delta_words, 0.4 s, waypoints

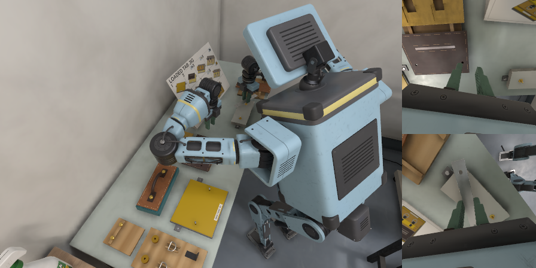R 213 802 972, 0 100 0, 59 0 -81, 21. L 11 763 749, -1 100 0, 62 0 78, 29. Base. Camera 877, -3 74 67, 100 4 0

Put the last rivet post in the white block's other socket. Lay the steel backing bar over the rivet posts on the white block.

R left 19 down 4 near 45 ccw 29 close 20 L left 79 up 5 near 72 cw 13 B500500500
